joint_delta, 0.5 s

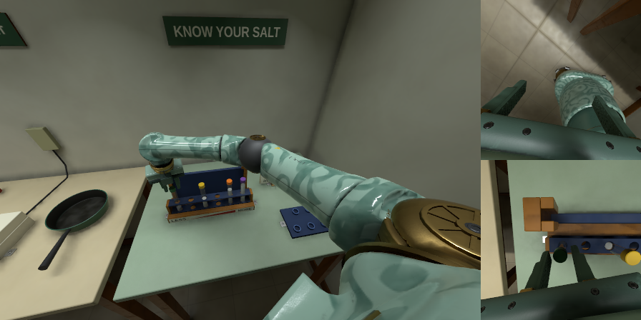R joints 84 14 -83 60 99 -98 91, 622 -108 971, 20 -4 -98, -24 -97 -1, 34. L joints -11 9 -7 119 51 -126 55, 278 240 761, 0 0 -100, 0 -100 0, 110. Torso joints 367. Base. Head -38 37. Camera 125 -53 1418, 63 -49 -60, -61 -79 0

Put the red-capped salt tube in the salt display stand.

R526660499743561433605500 B500500500 E500500
